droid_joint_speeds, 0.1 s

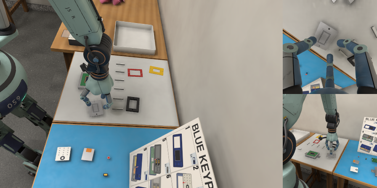R joints -11 25 122 -4 25 -18, 377 82 49, 0 0 -100, 83 55 0, 50, tips 0 -43 148, 24 14 148, -24 14 148. Torso joints 263. Base. Camera 563 -304 638, -6 63 -77, 95 27 15

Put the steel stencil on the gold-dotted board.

[0.00, 0.00, 0.00, 0.00, 0.00, 0.00, 0.63, 0.000, -0.084, -0.005, 0.025, 0.016, -0.010, -0.027, 0.018, -0.006, 0.000, 0.000, 0.000, 0.00]
